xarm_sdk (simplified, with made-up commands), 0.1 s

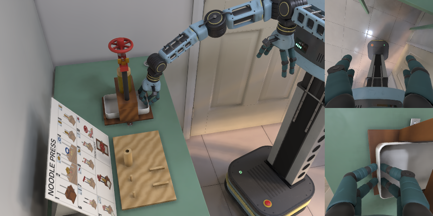R 639 -378 37, 20 -8 -98, 92 -32 21, 2, tips 19 -10 129, 19 9 128, -19 9 129, -19 -9 129. L 286 -13 372, 0 0 -100, 0 -100 0, 112, tips 19 66 131, 19 -66 131, -19 -66 131, -19 66 131. Base. Camera 1118 611 1083, -35 -61 -71, -87 49 1
right.set_servo_cartesian([638.8, -378.0, 36.5, 167.8, 0.5, 70.6])
right.set_gripper_position(15)
right.move_thumb(18.7, -9.7, 128.7)
right.move_index(18.6, 8.5, 128.3)
right.move_middle(-18.6, 9.4, 128.7)
right.move_ring(-18.6, -9.0, 129.1)
left.set_servo_cartesian([285.8, -13.5, 372.1, -179.9, 0.1, 0.0])
left.set_gripper_position(850)
left.move_thumb(18.6, 66.1, 131.0)
left.move_index(18.6, -66.1, 131.0)
left.move_middle(-18.6, -66.1, 131.0)
left.move_ring(-18.6, 66.1, 131.0)
base.move(0.0, 0.0, 0.0)

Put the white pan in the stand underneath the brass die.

right.set_servo_cartesian([637.8, -378.5, 55.9, 167.7, 0.5, 70.5])
right.set_gripper_position(34)
right.move_thumb(18.7, -10.7, 127.7)
right.move_index(18.6, 10.3, 128.1)
right.move_middle(-18.6, 10.4, 127.7)
right.move_ring(-18.6, -10.2, 128.3)
left.set_servo_cartesian([285.6, -13.5, 372.1, -179.9, 0.2, 0.0])
